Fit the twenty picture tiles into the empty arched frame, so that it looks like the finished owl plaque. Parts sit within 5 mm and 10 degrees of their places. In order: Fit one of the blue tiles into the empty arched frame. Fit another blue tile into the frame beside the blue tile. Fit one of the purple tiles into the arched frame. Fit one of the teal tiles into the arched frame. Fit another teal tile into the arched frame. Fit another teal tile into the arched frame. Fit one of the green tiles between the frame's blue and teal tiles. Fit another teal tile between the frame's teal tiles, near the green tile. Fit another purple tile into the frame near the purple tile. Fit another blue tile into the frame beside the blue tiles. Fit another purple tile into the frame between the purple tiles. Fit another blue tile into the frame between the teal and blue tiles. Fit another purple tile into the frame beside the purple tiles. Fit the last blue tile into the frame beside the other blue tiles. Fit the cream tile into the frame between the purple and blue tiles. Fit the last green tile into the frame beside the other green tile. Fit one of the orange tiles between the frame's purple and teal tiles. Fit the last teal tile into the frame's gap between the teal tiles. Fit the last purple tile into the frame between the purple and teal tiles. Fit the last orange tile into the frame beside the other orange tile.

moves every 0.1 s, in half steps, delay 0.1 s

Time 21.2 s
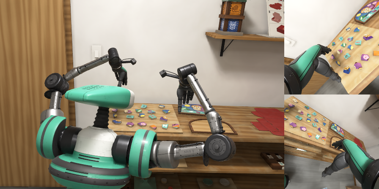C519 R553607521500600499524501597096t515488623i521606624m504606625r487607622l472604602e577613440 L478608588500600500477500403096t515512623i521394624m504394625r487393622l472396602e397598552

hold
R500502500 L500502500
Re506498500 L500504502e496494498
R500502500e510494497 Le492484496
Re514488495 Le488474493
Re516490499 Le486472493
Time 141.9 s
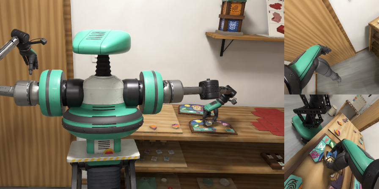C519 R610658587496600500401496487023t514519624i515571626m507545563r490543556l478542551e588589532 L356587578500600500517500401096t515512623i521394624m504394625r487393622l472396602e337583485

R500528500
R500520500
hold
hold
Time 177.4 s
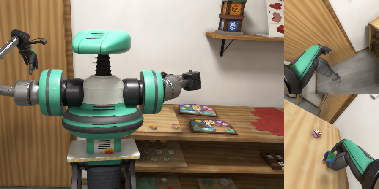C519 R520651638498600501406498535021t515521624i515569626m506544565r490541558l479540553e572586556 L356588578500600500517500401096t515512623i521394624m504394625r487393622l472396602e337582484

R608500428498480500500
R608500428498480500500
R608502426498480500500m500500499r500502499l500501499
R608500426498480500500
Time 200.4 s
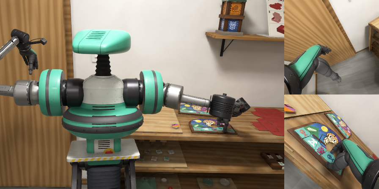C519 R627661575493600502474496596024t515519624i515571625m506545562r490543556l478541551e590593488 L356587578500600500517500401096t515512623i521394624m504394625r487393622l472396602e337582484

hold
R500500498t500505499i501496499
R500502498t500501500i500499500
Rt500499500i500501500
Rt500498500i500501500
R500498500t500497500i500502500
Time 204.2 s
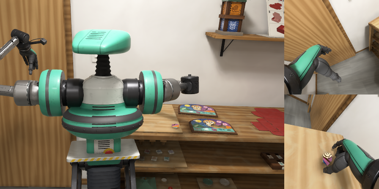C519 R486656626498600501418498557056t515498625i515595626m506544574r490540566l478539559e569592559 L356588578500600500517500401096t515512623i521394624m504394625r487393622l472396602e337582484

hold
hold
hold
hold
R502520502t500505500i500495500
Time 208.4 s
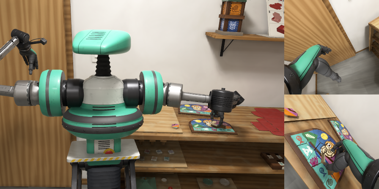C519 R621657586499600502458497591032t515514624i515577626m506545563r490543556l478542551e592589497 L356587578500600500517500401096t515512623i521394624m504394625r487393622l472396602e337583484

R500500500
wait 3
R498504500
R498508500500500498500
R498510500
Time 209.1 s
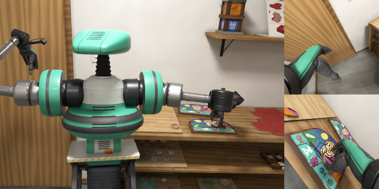C519 R621658587499600502458498591032t515514624i515577626m506545563r490543556l478542551e592589497 L356587578500600500517500401096t515512623i521394624m504394625r487393622l472396602e337583484

R500508498
R500506498
R500506500
hold
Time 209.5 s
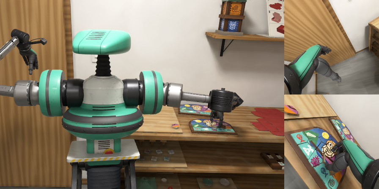C519 R621659586500600502458498591032t515514624i515577626m506545563r490543556l478542551e592590497 L356587578500600500517500401096t515512623i521394624m504394625r487393622l472396602e337583484

hold
hold
R500500500500498500500t501505500i500495500
Rt499500500i500499500
Rt500499500i500501500
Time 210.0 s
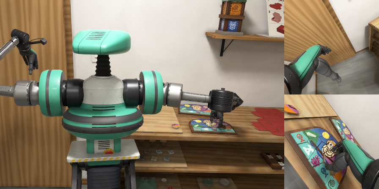C519 R621660587500600502457498590033t516513624i515577626m506545563r490543556l478542551e592590498 L356587578500600500517500401096t515512623i521394624m504394625r487393622l472396602e337583484

R500500498t500498500i500502500
Rt500498500i500502500
R500498498t500497500i500503500
R500496500t500490500i500509500m500499504r500498504l500498503
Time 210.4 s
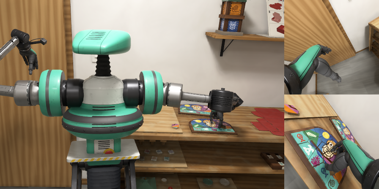C519 R621660586500600502457498590036t515512624i515579626m506545563r490543556l478542551e592590498 L356587578500600500517500401096t515512623i521394624m504394625r487393622l472396602e337583484

R500494500t500487500i500513500m500498507r500499503l500499503
R500486500t500492500m500498507r500498507l500499503
R496474500m500500506r500500504l501498504
R486464499m500501505r500500504
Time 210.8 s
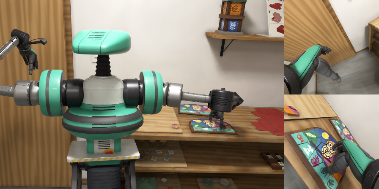C519 R621658586500600502457498590052t515500624i515592626m506542570r490541561l478541554e592589497 L356587578500600500517500401096t515512623i521394624m504394625r487393622l472396602e337583484

R468460498r500500502l501499503
R432470494r500500502
R395484492l500500502
R371496489500498502500r500499501
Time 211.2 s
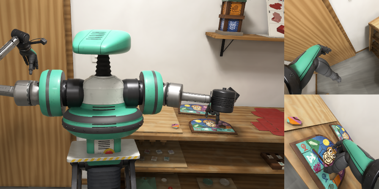C519 R611651586500600502457498590053t515501624i515593626m506544574r490541564l479539558e591587492 L356587578500600500517500401096t515512623i521394624m504394625r487393622l472396602e337583484

R361500488r500499501l500500502
R359504488500498502500r500499501e488482463
R361508490
R369514489500496502500
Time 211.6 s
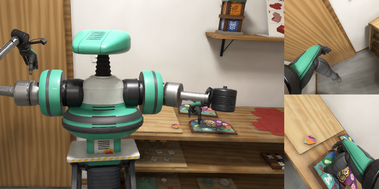C519 R584652583500600502456499590053t515501624i515593626m506544574r490540566l478539560e589583482 L356588578500600500517500401096t515512623i521394624m504394625r487393622l472396602e337583484

R383518491
R413520493
R444518495
R472514498
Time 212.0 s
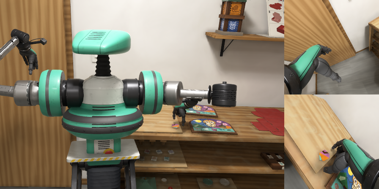C519 R562656581500600502455499589053t515501624i515593626m506544574r490540566l478539560e588578482 L356588578500600500517500401096t515512623i521394624m504394625r487393622l472396602e337583484

R490510499
hold
R502502500
hold
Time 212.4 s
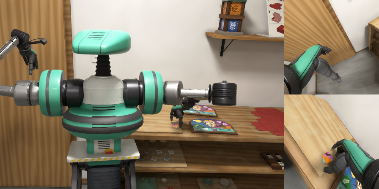C519 R560657581500600502455498589053t515501624i515593626m506544574r490540566l478539560e589578484 L356587578500600500517500401096t515512623i521394624m504394625r487393622l472396602e337583484

hold
hold
R502516500500496500500t500506500i500496500
R502532500t500512500i500491500e506512508
R500528500500496500500t500512500i500490500
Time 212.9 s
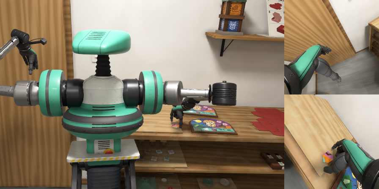C519 R560660581500600502454498589049t515504624i515590626m506544574r490540566l478539560e589578484 L356587578500600500517500401096t515512623i521394624m504394625r487393622l472396602e337583484

R500512500t500511500i500490500
Rt500510500i500490500
Rt500509500i500489500
Rt500499500i500498500
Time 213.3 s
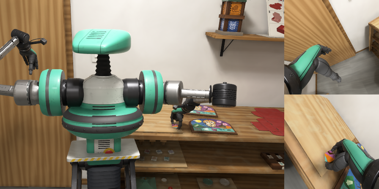C519 R560662581499600502453498588028t515517624i515577626m506544574r490540566l478539560e590580486 L356588578500600500517500401096t515512623i521394624m504394625r487393622l472396602e337582484

R500496500t500502499i501495499m500500499r500500499l501500499
R500484500t500506499i501492498m500500497r500500497l501500497
R502468500t501508499
R514452501t500510499i500492499m500500497r500500497l501500497
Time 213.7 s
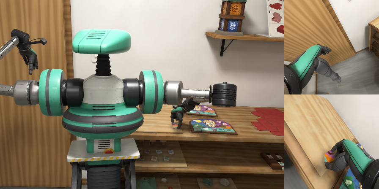C519 R560660581500600502453498588027t515517624i515574625m506544572r490540564l479539558e590579485 L356587578500600500517500401096t515512623i521394624m504394625r487393622l472396602e337582484

R532446502t501510499m500500497r500500497l501500497
R568460502m500500497
R600480504500498500500m500500497r500500497l500500498
R625494507m500500497l500500498e502530502
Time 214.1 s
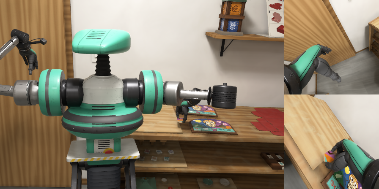C519 R570651581500600502452498588026t515518624i514575625m506544568r490540561l479539555e588579481 L356588578500600500517500401096t515512623i521394624m504394625r487393622l472396602e337582484

R633500507500498500500m500500497r500501497l500500498
R635500506500496500500
R633500507t500508499m500500497l500501499
R635504506
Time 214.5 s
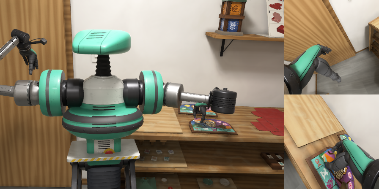C519 R597651583499600502450497587026t515518624i514575625m506544565r490541558l479539553e589585483 L356587578500600500517500401096t515512623i521394624m504394625r487393622l472396602e337582484

R632508505500498498500m500501498r499501499l500501499
R624514505
R611520506498498498500
R582520503r500501499l500501499
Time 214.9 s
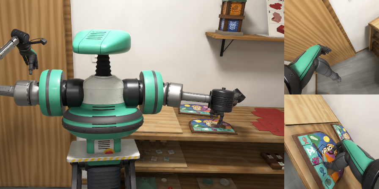C519 R622653584498600503449497586027t515518624i514575625m506545563r490541557l478540552e592589496 L356587578500600500517500401096t515512623i521394624m504394625r487393622l472396602e337582484

R554518501
R528514498500500498500
R512508499
R502504500
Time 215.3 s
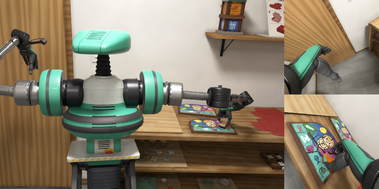C519 R632657585498600502448497585027t515518624i514575625m506545563r490542556l478541551e592590508 L356587578500600500517500401096t515512623i521394624m504394625r487393622l472396602e337582484

hold
hold
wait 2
R500504500500498498500
R502508500502496498500
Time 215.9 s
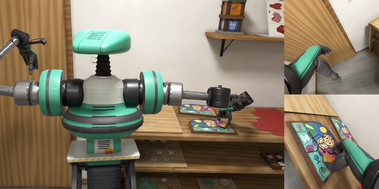C519 R632657585499600502448498586027t515518624i514575625m506545563r490542556l478541551e592590508 L356587578500600500517500401096t515512623i521394624m504394625r487393622l472396602e337582484

R502510500502496498500
R500508500
R500508500
R500506500
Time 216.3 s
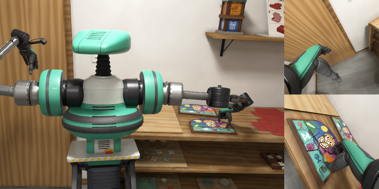C519 R633659585500600503446497584027t515518624i514575625m506545563r490542556l478541551e592590509 L356587578500600500517500401096t515512623i521394624m504394625r487393622l472396602e337582484

R500504500
hold
hold
Rt500504499i501496499
Rt501500500i500499500
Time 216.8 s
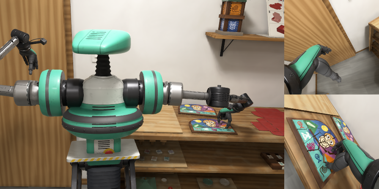C519 R633660585500600503446498584027t515518624i514575625m506545563r490542556l478541551e592590509 L356587578500600500517500401096t515512623i521394624m504394625r487393622l472396602e337582484

Rt500499500i500501500
Rt500498500i500502500
Rt500498500i500502500
R500500498t500497500i500503500
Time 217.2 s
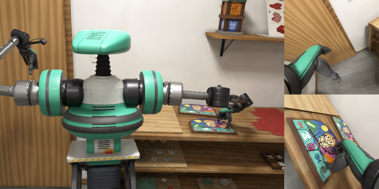C519 R633660585500600503446498584029t515517624i514577625m506545563r490542556l478541551e592590509 L356588578500600500517500401096t515512623i521394624m504394625r487393622l472396602e337582484

R500498498t500495500i500504500m500499504r500500503l500500502
R502496500t500494500m500498507r500499504l500499503
R500490500t500497500m500498508r500497505l501498506
R500486500t500500501m500500506r500499506
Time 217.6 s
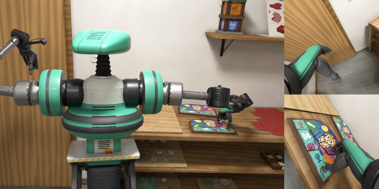C519 R633660585500600503446498584035t515512624i515581625m506543566r490542558l478541553e592590509 L356587578500600500517500401096t515512623i521394624m504394625r487393622l472396602e337582484

R500484500t500501500m500501504l500500503
R500486500m500501503r500501503l500500502
R500490500r500500502l500500502
hold
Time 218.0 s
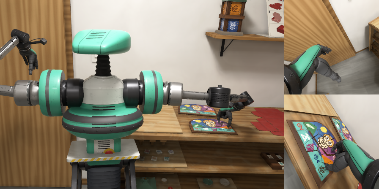C519 R633657585500600503446498584035t515512624i515581625m506543573r490541564l478540557e592590508 L356587578500600500517500401096t515512623i521394624m504394625r487393622l472396602e337582484

hold
Rr500500501
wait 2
R500486500
R500470500
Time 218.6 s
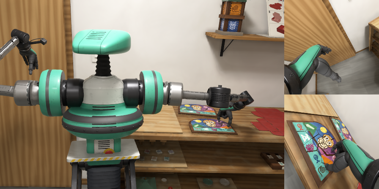C519 R633656585500600503446498584035t515512624i515581625m506544574r490540566l478539559e592590508 L356587578500600500517500401096t515512623i521394624m504394625r487393622l472396602e337582484

R502448494498500500500
R505434488
R511426481496500500500
R515430479
